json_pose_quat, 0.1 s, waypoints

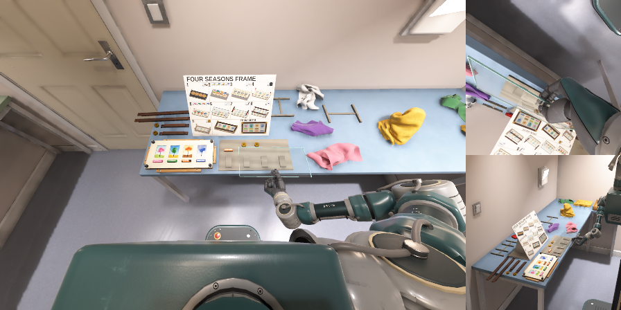R 382 -199 830, 100 0 3, 3 10 -99, 0, tips 15 46 122, 24 57 124, 5 58 124, -10 43 56, -22 42 51. Base. Head 0 62. Camera 116 -5 1494, 47 0 -88, 0 -100 0
{"arm": {"position": [0.382, -0.199, 0.830], "rotation": [0.532, -0.467, 0.516, -0.482], "gripper": 0.000, "thumb": [0.015, 0.046, 0.122], "index": [0.024, 0.057, 0.124], "middle": [0.005, 0.058, 0.124], "ring": [-0.010, 0.043, 0.056], "little": [-0.022, 0.042, 0.051]}, "base": [0.000, 0.000, 0.000], "head": [0.001, 1.081]}

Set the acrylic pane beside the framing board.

{"arm": {"position": [0.382, -0.199, 0.814], "rotation": [0.533, -0.467, 0.515, -0.482], "thumb": [0.023, 0.084, 0.095], "index": [0.019, 0.035, 0.113], "middle": [0.005, 0.037, 0.112], "little": [-0.021, 0.041, 0.051]}, "base": [0.000, -0.001, 0.000], "head": [-0.006, 1.079]}
